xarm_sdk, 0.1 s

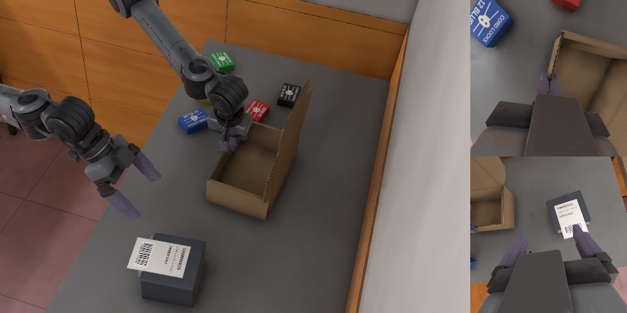R 442 -260 176, 65 0 -76, 0 -100 0, 94. L 537 50 57, 1 25 -97, 100 -3 0, 6. Camera 787 -932 1092, -16 66 -73, 95 30 6
right.set_servo_cartesian([441.7, -260.0, 176.0, 180.0, -40.2, 0.1])
right.set_gripper_position(850)
left.set_servo_cartesian([536.7, 50.4, 57.5, 179.9, -14.4, 88.5])
left.set_gripper_position(55)

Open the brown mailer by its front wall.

left.set_servo_cartesian([536.6, 50.3, 57.5, 179.9, -14.3, 88.4])
left.set_gripper_position(309)
